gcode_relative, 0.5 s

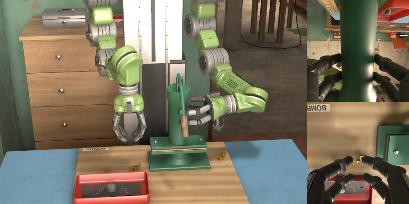R 502 -106 129, 0 0 -100, -2 100 0, 14, tips 19 -15 147, 18 15 147, -18 16 147, -18 -15 147. L 476 57 193, 13 -99 -9, 99 13 1, 51, tips 19 32 146, 18 -34 146, -18 -34 146, -18 33 146. Base. Camera 1903 -97 864, -91 4 -40, 5 100 -1

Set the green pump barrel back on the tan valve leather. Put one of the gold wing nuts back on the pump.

T1 G91 G1 X-0.5 Y0.0 Z0.3 A0.0 B0.0 C0.0 S14.2
T2 G91 G1 X0.0 Y-0.2 Z-5.5 A0.2 B0.3 C0.0 S54.9
T2 M100 (thumb) 0.7 31.3 10.1
T2 M100 (index) 0.0 -43.2 16.9
T2 M100 (middle) 0.0 -43.0 16.7
T2 M100 (ring) 0.0 42.7 16.6
